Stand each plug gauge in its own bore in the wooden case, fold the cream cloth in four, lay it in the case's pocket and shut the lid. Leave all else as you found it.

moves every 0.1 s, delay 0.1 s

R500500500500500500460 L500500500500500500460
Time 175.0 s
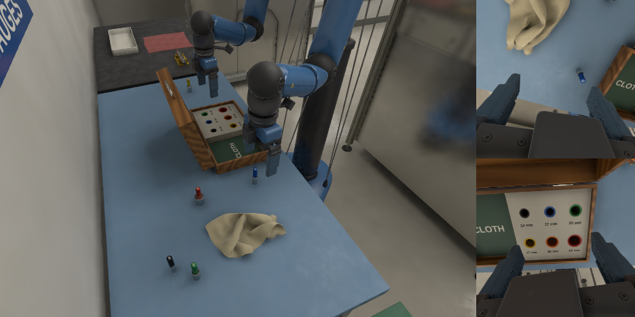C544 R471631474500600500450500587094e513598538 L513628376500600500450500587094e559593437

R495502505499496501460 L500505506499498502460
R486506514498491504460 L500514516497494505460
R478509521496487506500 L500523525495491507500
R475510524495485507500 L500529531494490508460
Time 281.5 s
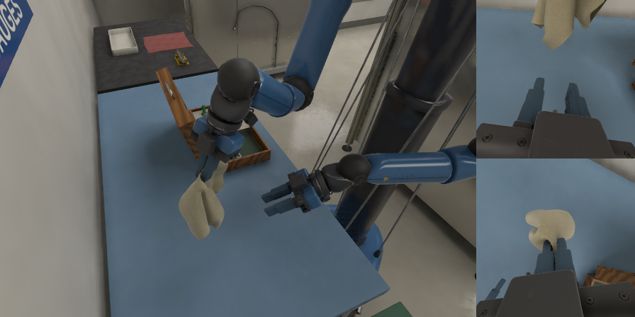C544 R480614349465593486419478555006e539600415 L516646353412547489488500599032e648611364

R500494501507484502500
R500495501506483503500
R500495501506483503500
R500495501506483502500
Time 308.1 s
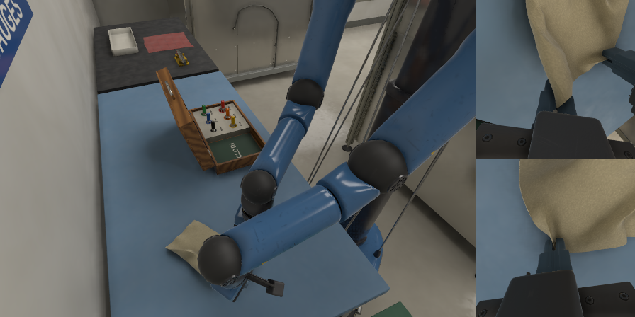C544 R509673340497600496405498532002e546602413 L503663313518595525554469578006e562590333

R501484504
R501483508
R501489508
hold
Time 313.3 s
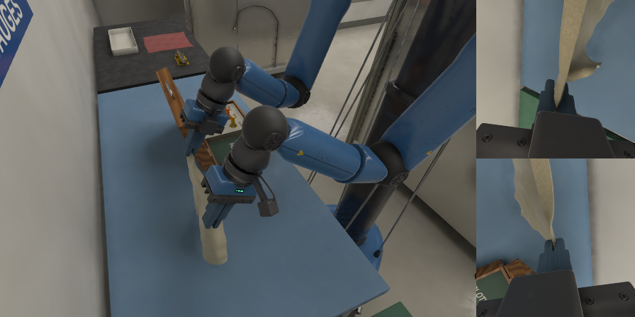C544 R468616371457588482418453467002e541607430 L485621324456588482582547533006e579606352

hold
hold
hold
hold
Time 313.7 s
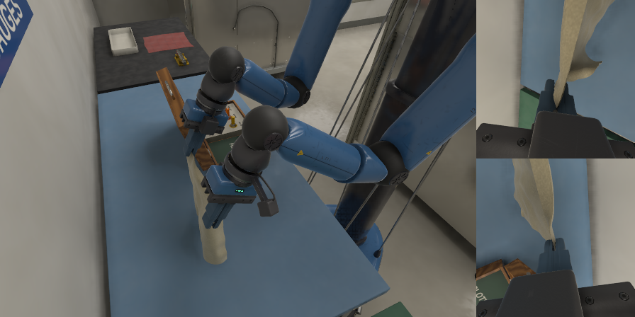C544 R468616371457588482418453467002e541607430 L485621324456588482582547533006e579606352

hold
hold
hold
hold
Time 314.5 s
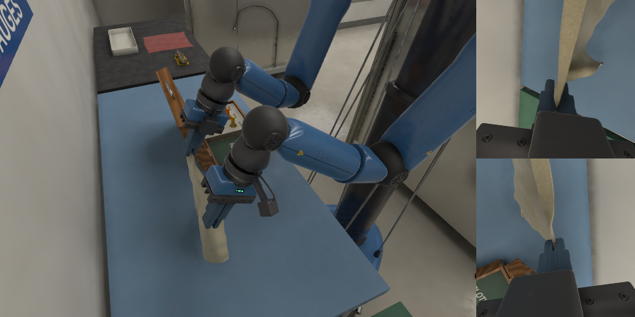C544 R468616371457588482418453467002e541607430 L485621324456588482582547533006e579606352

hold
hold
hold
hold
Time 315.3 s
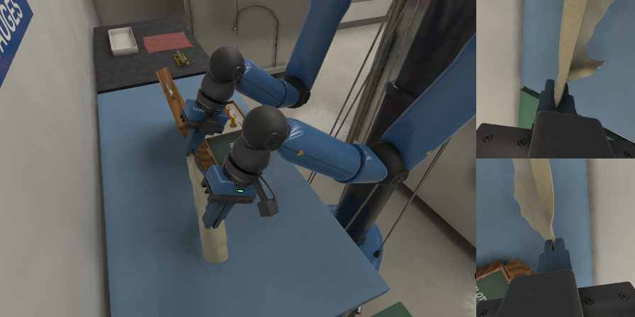C544 R468616371457588482418453467002e541607430 L485621324456588482582547533006e579606352

R499500500 L500499498497498495500
R497500499499499501500 L499499496493496491500
R495500499498498501500 L498498495490496488500
R495500499497499501500 L498497494489495487500
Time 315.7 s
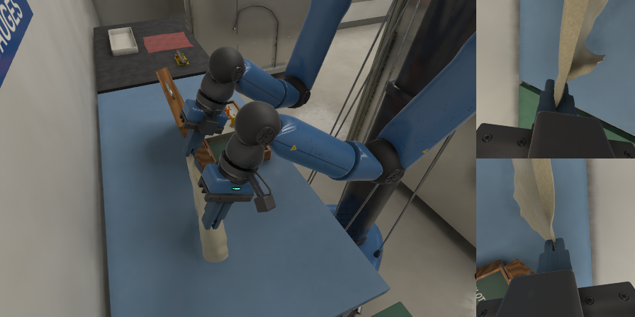C544 R468616371456588481419453467002e541607430 L485620323463590476584543533006e575604352

R495500499497499501500 L498497493489495486500
R496499498497498501500 L498496494489495486500
R496499498 L499496494489495487500
R496499498498499500500 L499496494489495487500
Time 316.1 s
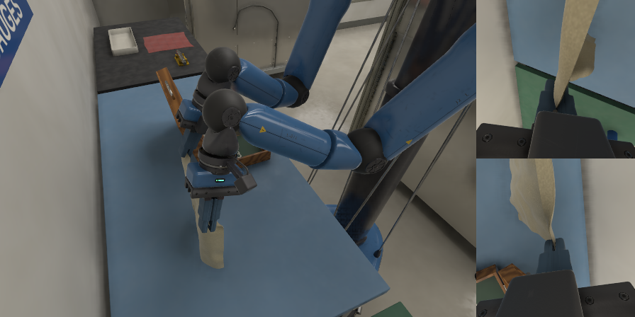C544 R466616370456587476420450467002e540608431 L484619320485590459589530534006e565598354

R496499498497499501500 L499496495490495488500
R497500499497499501500 L499496496492496490500
R499500500 L500497498496498494500
hold
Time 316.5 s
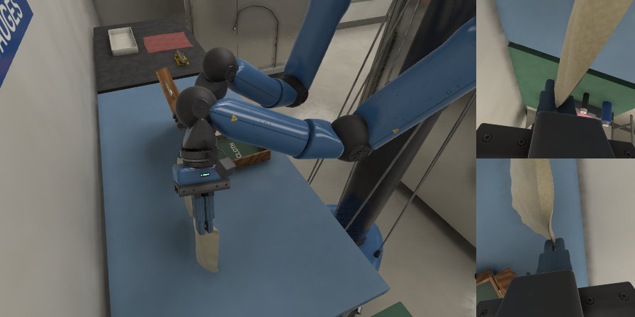C544 R464616369456586473420449468002e540608431 L483618318505584446591519537006e557591356

L501500500
hold
hold
hold
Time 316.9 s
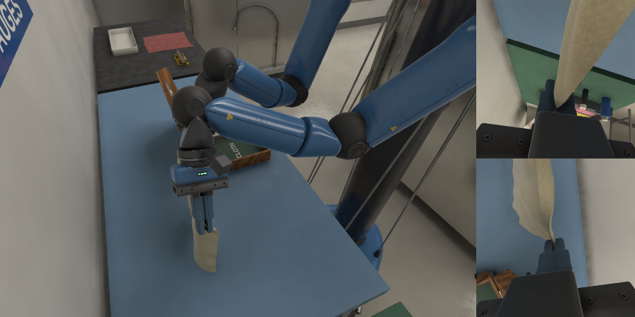C544 R464616369456585472421449468002e540608432 L483618318506584445591517537006e556590357

hold
hold
hold
hold
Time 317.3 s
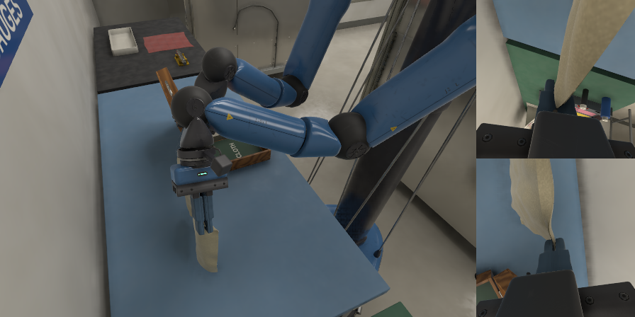C544 R464616369456585472421449468002e540608432 L483618318506584445591517537006e556590357

hold
hold
hold
hold
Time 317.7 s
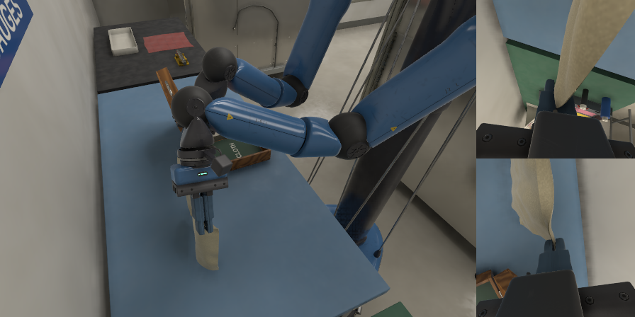C544 R464616369456585472421449468002e540608432 L483618318506584445591517537006e556590357

hold
hold
hold
hold
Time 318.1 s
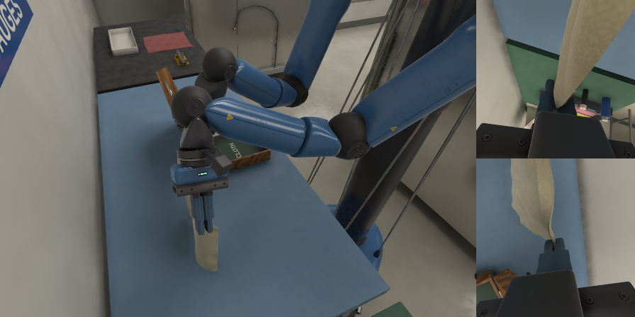C544 R464616369456585472421449468002e540608432 L483618318506584445591517537006e556590357

R499500500501500499500 L498500499499505500500
L495499499497511501500
R499499499501500498500 L494499499497514501500
R498499499 L493498499497516501500
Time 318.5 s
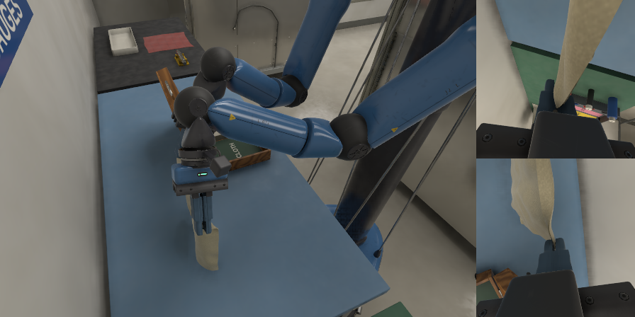C544 R463616369457586473420450467002e539607431 L482618317501582443594518529006e558592357

R498500499501500498500 L493498499496517501500
R499500500501500497500 L493498499496517501500
R498499500 L493499499497517501500
R498499500501500498500 L493499499497516501500
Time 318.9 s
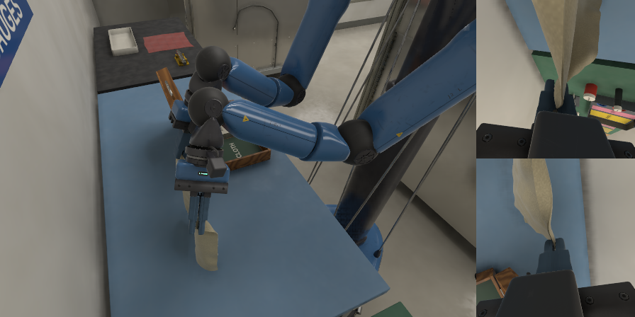C544 R463616369460588475418453467002e537606429 L479617317486579441598520503006e563596358

R498500499501500498500 L493499499496516501500
R498500499501500498500 L493499500496517501500
R499500500501500498500 L493498500497515501500
R499499500500499498500 L495499500498511501500
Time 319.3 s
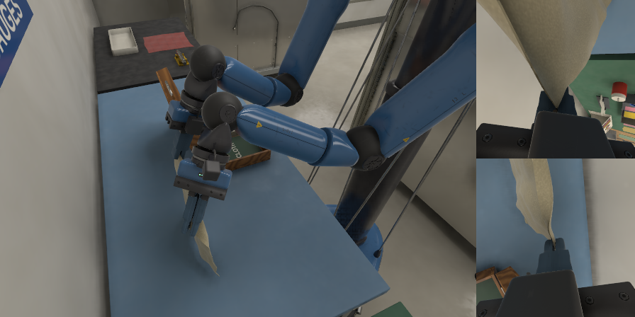C544 R462616368463590476417456466002e535605428 L476617316470576443595521477006e568600357

L497499500499506500500
R500500500500500500500
hold
hold
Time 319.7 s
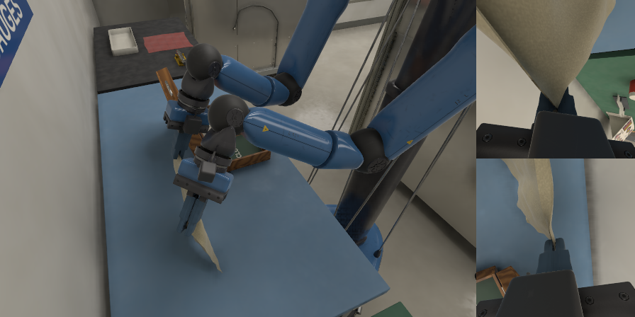C544 R461616368464590476416458466002e534604428 L474616316463575445592520467006e570601357

hold
hold
hold
hold
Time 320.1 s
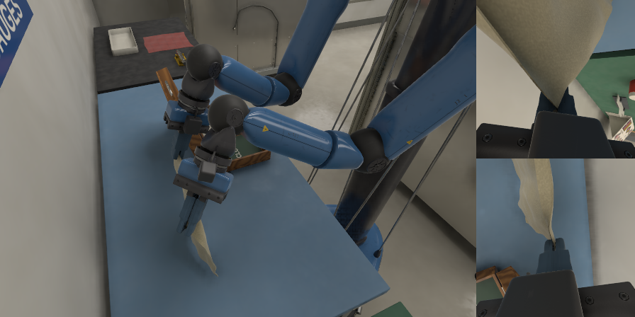C544 R461616368464590476416458466002e534604428 L474616316464575445592521467006e570601357

hold
hold
hold
hold
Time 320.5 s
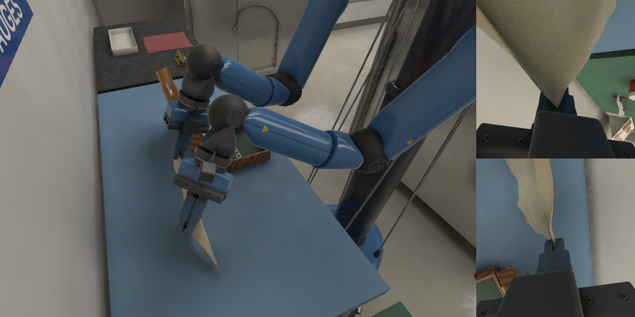C544 R461616368464590476416458466002e534604428 L474616316464575445592521467006e570601357

hold
hold
hold
hold
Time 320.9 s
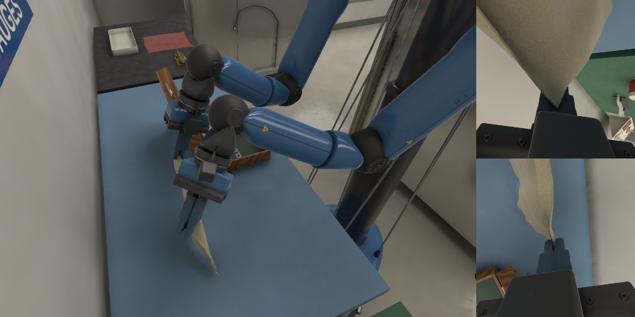C544 R461616368464590476416458466002e534604428 L474616316464575445592521467006e570601357

R513505505 L513506506500501501500
R526512510 L526513511
R533516513 L533516513501500501500
R535516514501500499500 L536517514501500502500
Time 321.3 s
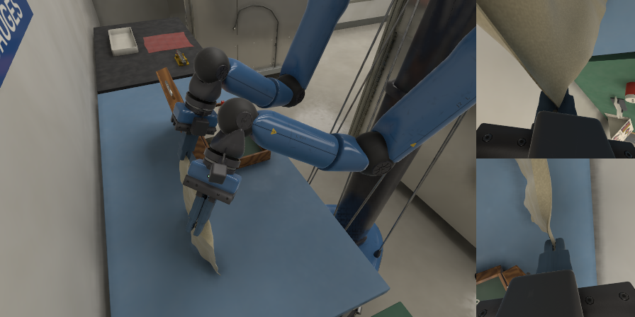C544 R467619370464590476416458466002e539607431 L479619319463575445592521466006e576605358

R536518514501500498500 L537519515
R535520514501500497500 L535520514500500501500
R534521514501500497500 L534522513
R534522513502500496500 L533523513500500501500
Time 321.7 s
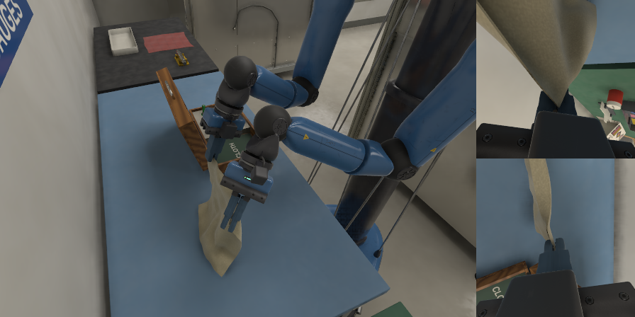C544 R483627377466591477415460466002e551613440 L495628325461574446591524466006e593612361

R534524513502500495500 L533524513501500501500
R533524513502500495500 L533524513
R533525513502499495500 L533525513
R533525513502499495500 L532525513500500501500
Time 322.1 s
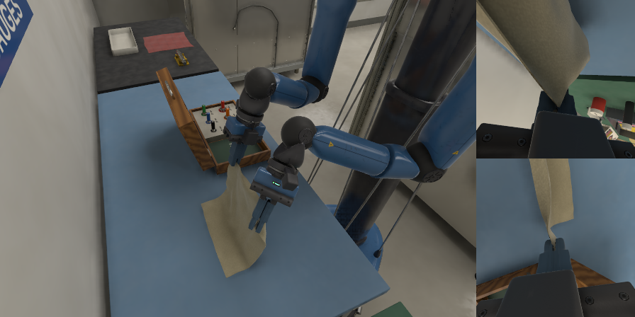C544 R497637383472594479413466465002e562615450 L510638331460574446591525467006e611615362

R533525513502500494500 L532525513
R533525513502500493500 L532525513
R534523513502500494500 L533523513
R535520514503500494500 L535520513
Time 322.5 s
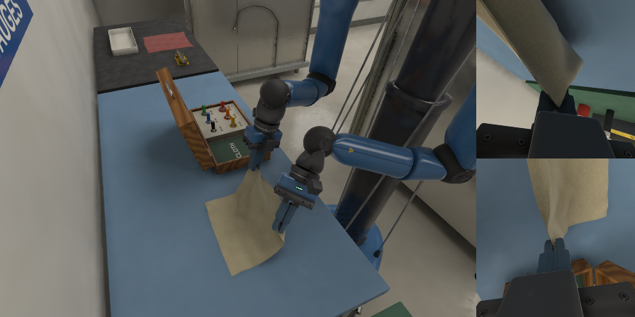C544 R512649389480596482410475463002e570616460 L525649337459574446591526467006e628615361

R533515513502500495500 L533515512
R527510511501500497500 L527511511
R516505507 L515506506
L505502501
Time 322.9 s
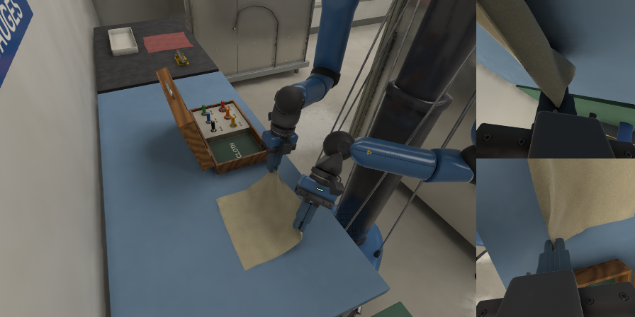C544 R526656395486598485409482463002e575615470 L539656343459574446591526467006e641613357

L500500500
R499500499500500499500 L499500500
R500500500
hold
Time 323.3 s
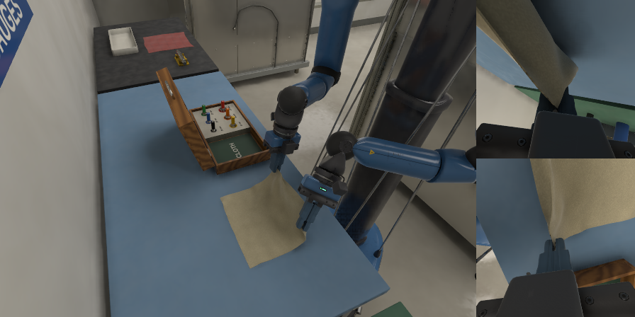C544 R527656395487598485409482463002e576614471 L540657343459574446591526467006e642613357

hold
hold
hold
hold
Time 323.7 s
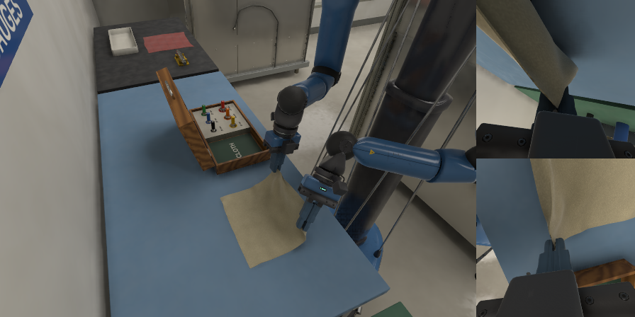C544 R528656395487598485409483463002e576614471 L540657343459574446591526467006e642613357

hold
hold
R494499497501500500500 L495500497504495498500
R486497493 L490500494507490496500
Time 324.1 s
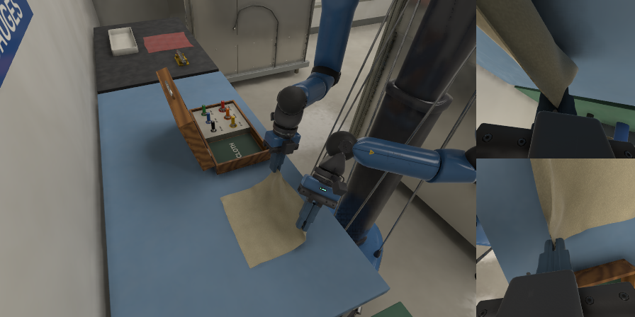C544 R527656395487598485409483463002e576614471 L540657343459574446591526467006e642613357

R482497491501500500500 L487500492509488495500
R481497491502500500500 L486501492511487495500
R481497491 L486501492511487494500
R482497491501500501500 L488501493510487494500
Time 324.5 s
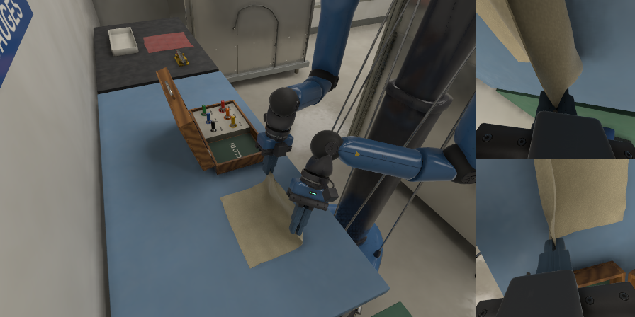C544 R521655392487598487409483463002e572615464 L535657340473583451596523487006e630615361

R484500492 L490502494508487493500
R484502493502501501500 L491504494506487490500
R485504494 L491506495505488488500
R486506494501500501500 L492507496504488488500
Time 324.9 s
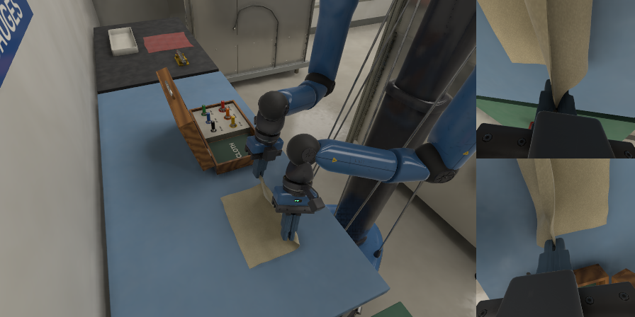C544 R513655388486598489409483463002e567616457 L530659337493591459599512509006e613616362

R487508495501500501500 L494508496504488488500
R488509495502500501500 L494509497504488487500
R486514494 L492512496501490487500
R484518494501500501500 L490515495499492487500
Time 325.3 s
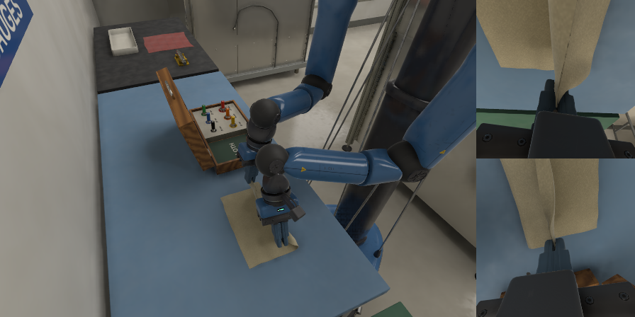C544 R507659385485598492409483463002e564616452 L527663335518592466596492527006e596613361

R486516495501501501500 L492514495499494489500
R490511496 L494510497499496493500
R496506498501500500500 L497505499
R500501500 L500500500500500499500
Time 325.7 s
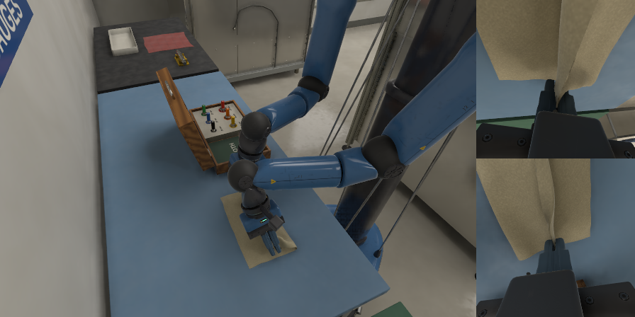C544 R501666383484598493409483463002e561615449 L523669333536587467590477536006e581608359

L501499500
hold
hold
hold
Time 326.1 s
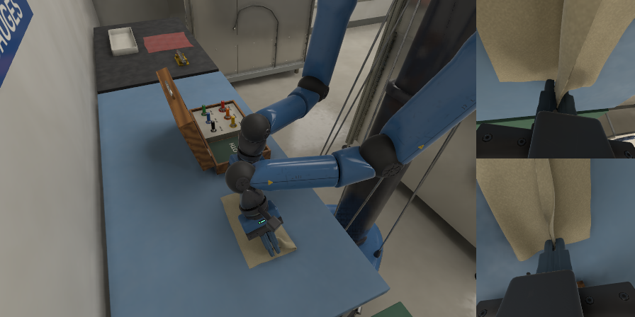C544 R501666383484598494409483463002e560615448 L523669333537587467590476536006e580607359

R497500499 L493500497
R494500498 L486500494
R493500497 L482500493
R493500497 L482501493
